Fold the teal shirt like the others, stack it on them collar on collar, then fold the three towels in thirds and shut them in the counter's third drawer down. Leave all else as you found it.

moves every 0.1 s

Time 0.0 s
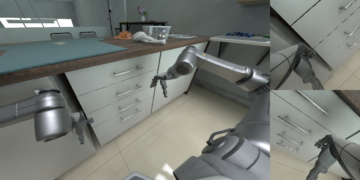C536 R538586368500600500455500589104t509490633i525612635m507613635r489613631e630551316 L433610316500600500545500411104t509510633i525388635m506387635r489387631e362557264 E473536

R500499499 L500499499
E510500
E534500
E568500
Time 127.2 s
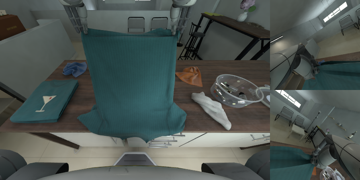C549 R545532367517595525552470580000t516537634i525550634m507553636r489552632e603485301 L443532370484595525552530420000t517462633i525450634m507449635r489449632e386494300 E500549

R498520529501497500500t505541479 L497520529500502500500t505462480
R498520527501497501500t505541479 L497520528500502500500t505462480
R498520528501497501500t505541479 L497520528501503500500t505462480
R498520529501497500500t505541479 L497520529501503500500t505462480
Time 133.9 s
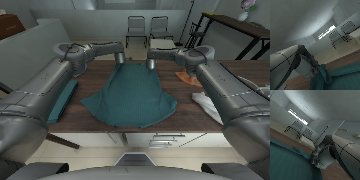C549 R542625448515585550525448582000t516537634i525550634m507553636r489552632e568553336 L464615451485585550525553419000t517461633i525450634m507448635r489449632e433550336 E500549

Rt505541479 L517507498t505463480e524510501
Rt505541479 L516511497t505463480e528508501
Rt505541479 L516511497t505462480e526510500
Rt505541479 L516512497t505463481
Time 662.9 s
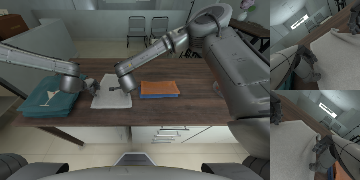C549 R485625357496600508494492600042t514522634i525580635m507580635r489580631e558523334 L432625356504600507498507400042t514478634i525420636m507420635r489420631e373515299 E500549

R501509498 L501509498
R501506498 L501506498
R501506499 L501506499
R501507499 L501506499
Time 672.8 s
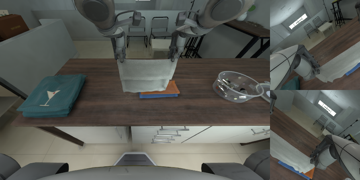C549 R544553347497600503495497600000t516536634i525551635m505551636r489551631e626496287 L487553347503600503498503400000t516465633i524450634m505449635r489449631e407471292 E500549

R534500496t505540480e523511474 L534500496t505461481
R533500497500499500500t505540480e522513474 L533500496t505461481
R533500497t505540480 L532500495t505461481
R532500497t505540480 L532500496500499500500t505461481
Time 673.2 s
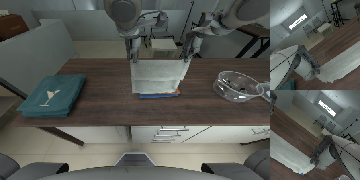C549 R559553346497600503495497600000t516536634i525551635m505551636r489551631e635501275 L502553345503600503499503400000t516465633i524450634m505449635r489449631e421468296 E500549

R525501498t505540480 L525502497t505461481
R517502499t505540480 L516503498t505461481
R511503499t505540480 L510503499t505461481
R509503499t505540480 L509504499t505461481
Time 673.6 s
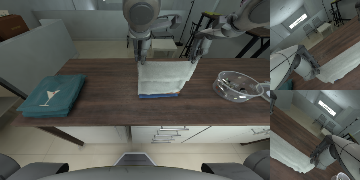C549 R566555346497600503494497600000t516536634i525551635m505551636r489551631e639505268 L509555345502600502500502400000t516465633i524450634m505449635r489449631e430468298 E500549

R511503499t505540480 L511504498t505461481
R512503499t505540480 L512504498t505461481
R513503499t505540480 L512503498t505461481e515500503
R511503499t505540480 L511503499t505461481
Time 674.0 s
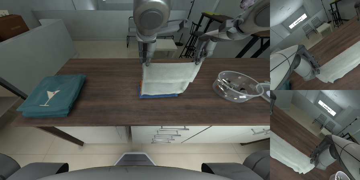C549 R572557346497600503495497600000t516536634i525551635m505551636r489551631e642508264 L515557345502600502499502400000t516465633i524450634m505449635r489449631e436469300 E500549

R506502499t505540480 L506502499t505461481
R501500499t505540480 Lt505461481
Rt505540480 Lt505461481
Rt505540480 Lt505461481
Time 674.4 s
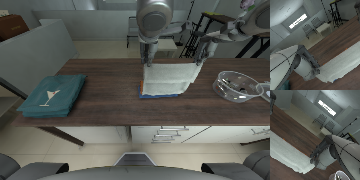C549 R573557346497600503495497600000t516536634i525551635m505551636r489551631e643508263 L516558345503600503499503400000t516465633i524450634m505449635r489449631e438469300 E500549

Rt505540480 Lt505461481
Rt505540480 Lt505461481
R499499499500499500500t505540480 Lt505461481
R497498499t505540480 L497499499t505461481
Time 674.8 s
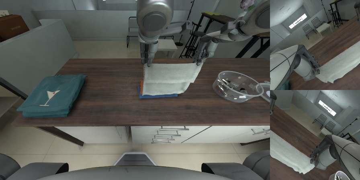C549 R573557346497600503494497600000t516536634i525551635m505551636r489551631e643508263 L516558345503600503499503400000t516465633i524450634m505449635r489449631e438469300 E500549

R497498499500500500500t505540480 Lt505461481
Rt505540480 Lt505461481
Rt505540480 Lt505461481
Rt505540480 Lt505461481
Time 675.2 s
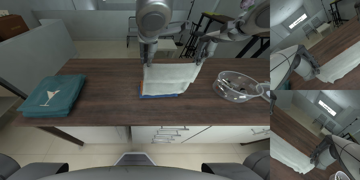C549 R573557346497600503494497600000t516536634i525551635m505551636r489551631e643508264 L516558345503600503499503400000t516465633i524450634m505449635r489449631e438469300 E500549

Rt505540480 Lt505461481
Rt505540480 Lt505461481
Rt505540480 Lt505461481
Rt505540480 Lt505461481
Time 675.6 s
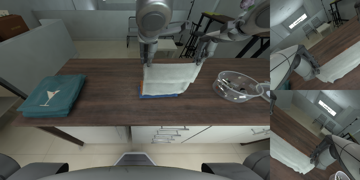C549 R572557346497600503494497600000t516536634i525551635m505551636r489551631e642508263 L516558345503600503499503400000t516465633i524450634m505449635r489449631e437469300 E500549

Rt505540480 Lt505461481
Rt505540480 Lt505461481
Rt505540480 Lt505461481
R499501500t505540480 L499500500t505461481
R498504504t505540480 L498502504t505461481
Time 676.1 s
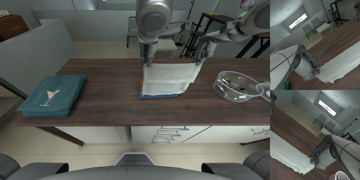C549 R572558347497600503494497600000t516536634i525551635m505551636r489551631e642508264 L516558345503600503499503400000t516465633i524450634m505449635r489449631e438469300 E500549

R497507507499500500500t505540480 L497505507t505461481
R496508508t505540480 L496506509499500500500t505461481
R496508508499501500500t505540480 L496506508t505461481
R497508507499501500500t505540480 L496505508499501499500t505461481
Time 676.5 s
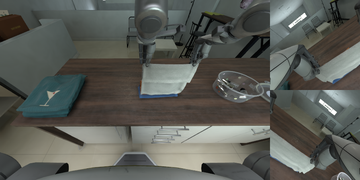C549 R571561350497600501495499600000t516536634i525551635m505551636r489551631e641508267 L515561349503600501499501400000t516465633i524450634m505449635r489449631e437471303 E500549

R497508506t505540480 L497505507t505461481
R497508507499500500500t505540480 L497505508499500500500t505461481
R497507507t505540480 L497506507t505461481
R498507506t505540480 L498507506t505461481
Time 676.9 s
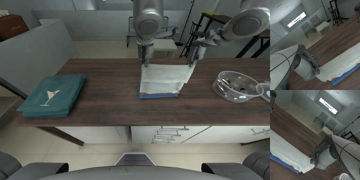C549 R571565354497600500495500600000t516536634i525551635m505551635r489551631e640508271 L514563353503600500499500400000t516465633i524450634m505449635r489449631e436474306 E500549

R499507504t505540480 L499506505t505461481
R499506504t505540480 L499506504t505461481
R499505504t505540480e497498506 L498506504t505461481
R499506504t505540480 L498507504t505461481
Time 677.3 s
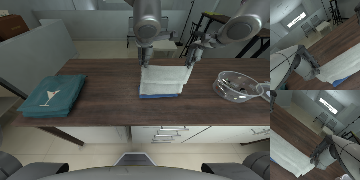C549 R571569356497600500495500600000t516536634i525551635m505551635r489551631e639509274 L514567355503600500499500400000t516465633i524450634m505449635r489449631e437476308 E500549

R499506506t505540480 L498507505t505461481
R499507508t505540480 L499507508t505461481
R499507510t505540480 L499507511t505461481
R499508511t505540480 L499508511t505461481
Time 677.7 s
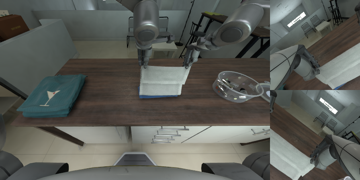C549 R571572360497600500495500600000t516536634i525551635m505551635r489551631e638509277 L514570360503600500499500400000t516465633i524450634m505449635r489449631e438478310 E500549

R499508511t505540480 L498508511t505461481
R499507511t505540480 L498507510t505461481e503508506
R499507511t505540480 L499508511t505461481e504508507
R499510512t505540480 L499510512t505461481e504511509
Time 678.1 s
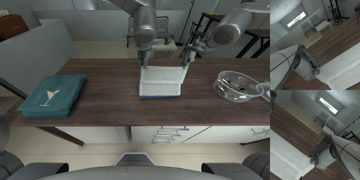C549 R571576365497600500495500600000t516536634i525551635m505551635r489551631e637510281 L514574365503600500499500400000t516465633i524450634m505449635r489449631e439481313 E500549

R499512514t505540480 L499512514t505461481e504513511
R499513515t505540480 L499513515t505461481e504514511
R498512515t505540480 L499513515t505461481e504513511
R498512514t505540480 L498513514t505461481e504514511
